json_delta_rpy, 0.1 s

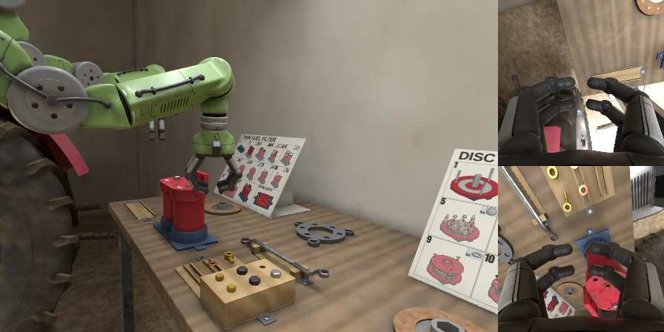R 497 -116 951, 5 13 -99, -93 36 0, 21, tips 18 -18 131, 18 19 131, -18 18 131, -18 -18 131. L 529 458 1032, 0 0 -100, -24 -97 0, 15, tips 19 15 131, 18 -16 131, -18 -15 131, -18 16 131. Base. Camera 195 -734 1109, 54 83 -14, 84 -54 2

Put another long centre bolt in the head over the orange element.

{"right": {"position": {"x": 0.7, "y": -22.8, "z": -7.7}, "rotation": {"roll": -0.1, "pitch": 0.0, "yaw": 2.2}}}
